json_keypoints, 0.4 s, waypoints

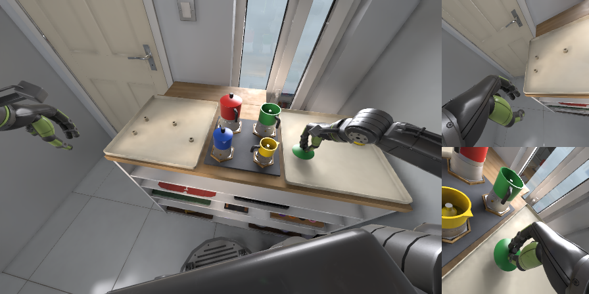R 381 -405 70, -1 -1 -100, 99 -15 -1, 8, tips 15 32 124, 24 55 126, 7 56 125, -10 40 62, -21 40 56. L 445 334 204, 1 -1 -100, -99 -17 -1, 31, tips 16 -24 124, 23 -69 125, 6 -70 125, -10 -40 66, -21 -39 59. Base. Camera 96 -16 501, 62 -13 -77, -20 -98 0
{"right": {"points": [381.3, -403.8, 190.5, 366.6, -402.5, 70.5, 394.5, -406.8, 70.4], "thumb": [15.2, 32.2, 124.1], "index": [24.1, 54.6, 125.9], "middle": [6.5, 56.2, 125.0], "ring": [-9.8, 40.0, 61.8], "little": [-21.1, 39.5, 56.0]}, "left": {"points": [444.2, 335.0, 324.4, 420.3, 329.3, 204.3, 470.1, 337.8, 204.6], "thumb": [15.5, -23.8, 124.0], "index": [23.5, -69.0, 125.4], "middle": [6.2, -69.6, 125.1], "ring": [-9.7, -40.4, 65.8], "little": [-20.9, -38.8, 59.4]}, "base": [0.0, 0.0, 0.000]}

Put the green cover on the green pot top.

{"right": {"points": [417.0, -384.3, 273.0, 406.2, -383.8, 153.1, 426.0, -386.8, 152.9], "thumb": [16.1, 43.6, 121.1], "index": [22.5, 48.1, 123.4], "middle": [5.5, 51.2, 122.9], "ring": [-9.7, 40.5, 57.6], "little": [-20.2, 40.6, 53.4]}, "left": {"points": [443.9, 335.2, 324.5, 420.0, 329.4, 204.4, 469.7, 337.8, 204.7], "thumb": [15.5, -23.9, 124.0], "index": [23.5, -68.9, 125.4], "ring": [-9.8, -40.0, 65.3], "little": [-20.6, -38.8, 59.4]}}
